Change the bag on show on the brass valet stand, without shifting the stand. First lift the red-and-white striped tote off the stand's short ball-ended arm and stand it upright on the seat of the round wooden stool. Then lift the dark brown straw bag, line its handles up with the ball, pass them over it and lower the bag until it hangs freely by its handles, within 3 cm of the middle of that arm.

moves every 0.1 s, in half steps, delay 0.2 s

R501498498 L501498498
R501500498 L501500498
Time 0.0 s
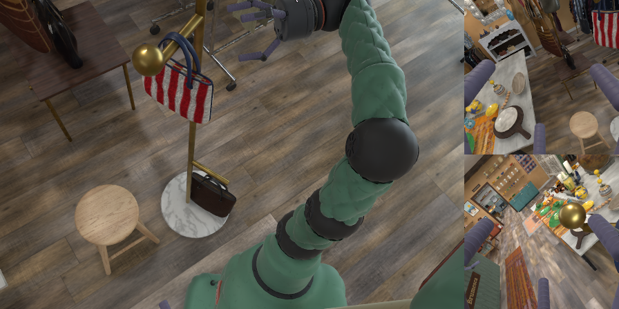C565 R518643383404507473473511596102e572623313 L479658254454514588588495547102e589642172

R501508498e500512500 L501508498e500512500
R501522498e500524500 L501522498e500524500
R503536497e500540500 L503536497e500540500
R503548497e500548500 L503548497e502548501
R501558498e499552502 L501560498e502552504
R501558498e500552503 L501558498e499550504
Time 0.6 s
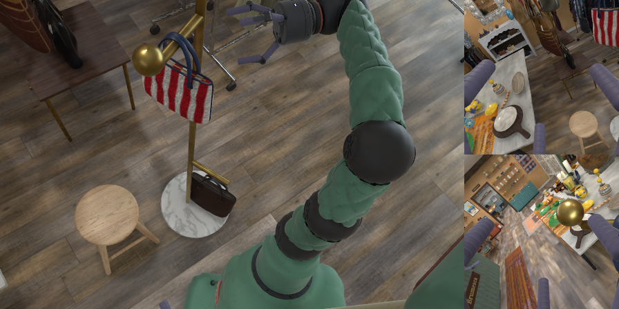C565 R518646383404507473473511596102e572626314 L479661254454514588588495547102e589645172

R501554498e500550500 L501554498e500550503
R503550497e500550500 L501550498e499550502
R503548497e500550500 L501548498e500550500
R501546498e500550500 L501546498e500550500
R501544498e500548500 L503546497e500548500
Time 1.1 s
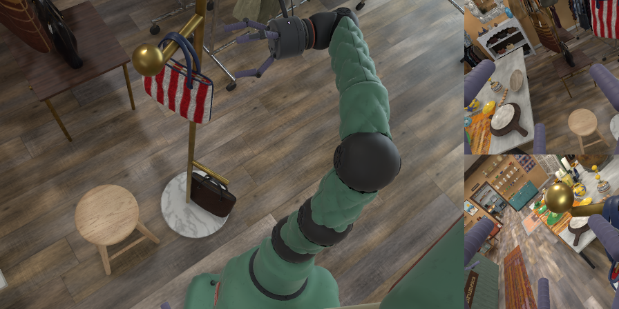C565 R518658383404507473474511596102e572637314 L479673254454514588588495547102e589655172

R501546498e500550500 L503548497e500550500
R501548498e500552500 L501548498e500552500
R501546498e500552500 L501548498e498552499
R501550498e500554500 L501552498e500552500
R503550497e500552500 L501550498e500552500
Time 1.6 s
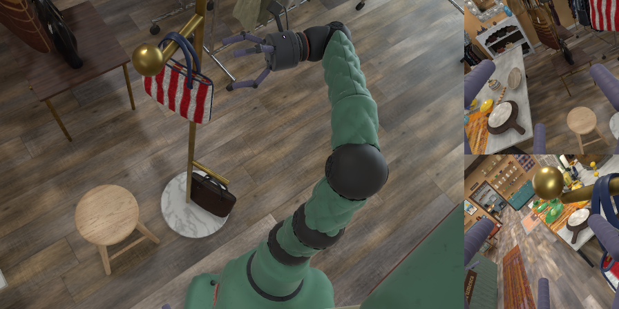C565 R518668383404507473474511596102e572647314 L479684254454514588588495547102e589666173

R501550498e500552500 L501550498e500552500
R501548498e500552500 L501548498e500552500
R501548498e500552500 L501548498e500552500
R501548498e500550500 L501548498e500550500
R503546497e500550500 L501546498e500550500
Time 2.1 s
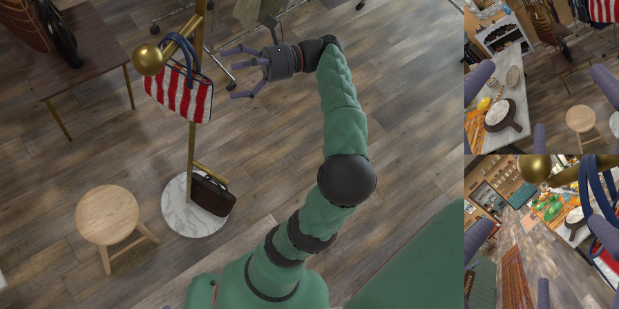C565 R518679383404507473474511596102e572658314 L479694254454514588588495547102e589677172

R503546497e500548500 L503546497e500548500
R501540498e500550497 L501540498e500550497
R501530498e500544497 L501530498e499546494
L501516498e498532496
hold
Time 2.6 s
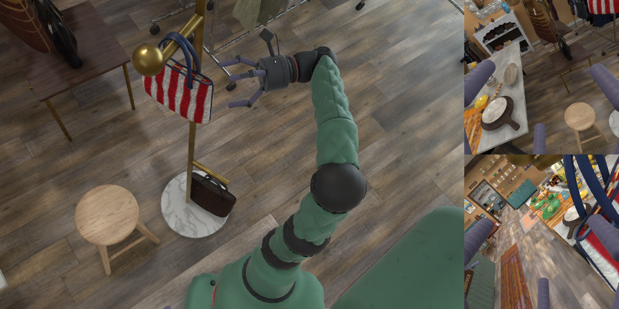C565 R518689383404507473474511596102e572668314 L479704254454514588588495547102e589687172

hold
hold
R501500498506500499500
R501500496513498497500
R502500494523496493500
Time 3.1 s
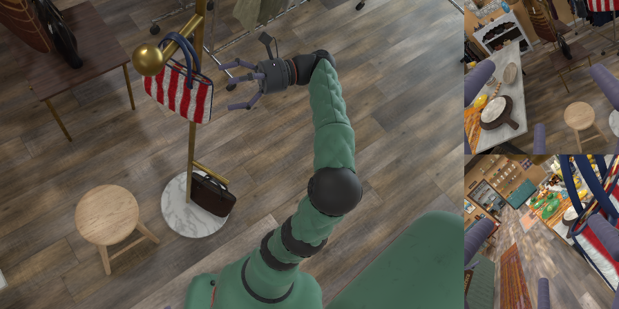C565 R518691383404507473473511596102e572672313 L479707254454514588588495547102e589691172

R502502491536496491500
R503502490549494488500
R503504490558492485500
R504504488565492483500
R503504490569492481500
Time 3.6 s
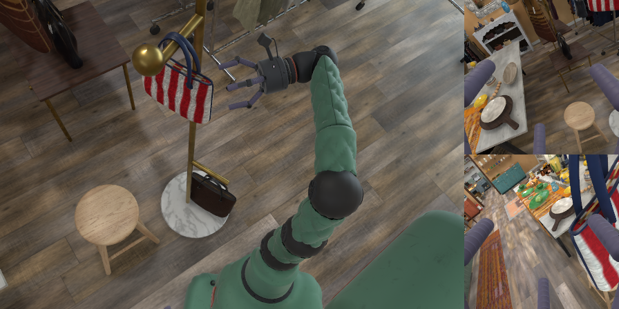C565 R519692382406519473471491595102e572672312 L479707254454514588588495547102e589691172

R503504490570492480500
R503504493570492480500
R502504494570492480500
R504504495572492481500
R501502496572490481500
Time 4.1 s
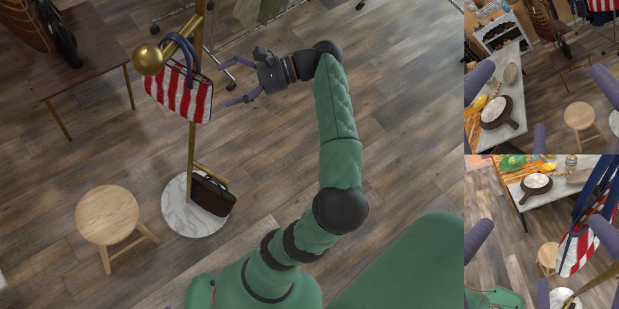C565 R519694380411543483461452579102e573671304 L479707254454514588588495547102e589691172

R500502497572490481500
R500500500570492480500
R499500502570492480500 L501498498
R499500502572492481500
R499500502572492481500
